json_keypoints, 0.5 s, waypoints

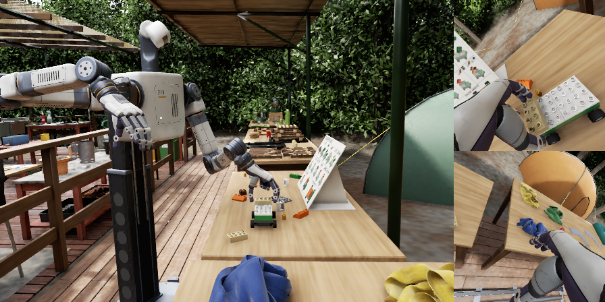R 359 -451 357, 0 0 -100, 100 0 0, 96, tips 15 -12 123, 21 106 124, 4 106 125, -13 107 122, -28 104 102. L 507 71 78, 0 -1 -100, -92 -39 0, 73, tips 15 -2 124, 24 -90 125, 6 -90 125, -10 -42 57, -22 -41 52. Base. Camera 1022 -1123 468, -48 86 -15, 87 48 -4
{"right": {"points": [358.7, -450.7, 476.7, 300.7, -450.6, 356.7, 416.7, -450.7, 356.7], "thumb": [15.0, -12.0, 123.1], "index": [21.1, 105.6, 124.2], "middle": [4.0, 106.3, 125.3], "ring": [-12.5, 106.7, 121.6], "little": [-28.1, 104.4, 102.2]}, "left": {"points": [506.4, 71.9, 198.3, 464.0, 52.9, 78.3, 549.7, 89.1, 78.3], "thumb": [15.5, -2.1, 124.1], "index": [23.6, -90.2, 125.4], "middle": [6.5, -89.9, 125.2], "ring": [-9.7, -42.1, 57.1], "little": [-21.7, -41.4, 51.7]}, "base": [0.0, 0.0, 0.000]}

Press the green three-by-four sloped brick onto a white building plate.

{"right": {"points": [359.0, -450.4, 476.3, 301.0, -450.4, 356.3, 417.0, -450.4, 356.3]}, "left": {"points": [506.8, 72.1, 198.1, 453.7, 48.6, 78.1, 560.6, 93.7, 78.0], "thumb": [15.5, 13.1, 123.0], "index": [23.6, -105.6, 124.5], "middle": [6.5, -105.9, 125.0], "ring": [-9.7, -40.6, 64.8], "little": [-20.8, -38.1, 57.9]}, "base": [-1.1, 2.2, 0.000]}
